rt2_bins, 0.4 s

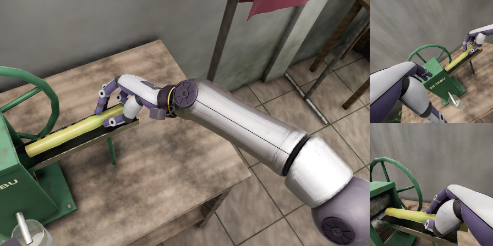R 696 90 282, 0 69 -73, 97 17 17, 16, tips 17 34 136, 24 64 137, 6 69 138, -11 28 71. L 486 302 424, 0 0 -100, -99 -13 0, 106, tips 17 12 136, 28 -115 137, 5 -116 138, -18 -116 134. Camera 314 122 915, 42 -26 -87, -36 -93 11

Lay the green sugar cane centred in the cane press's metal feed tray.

0 127 133 114 128 128 127 252 128 128 128 128 128 128 128 128 128 128 128 128 128 128 128 128 128 128 0 128 128 128 128 128 128 128 128 128 128 128 128
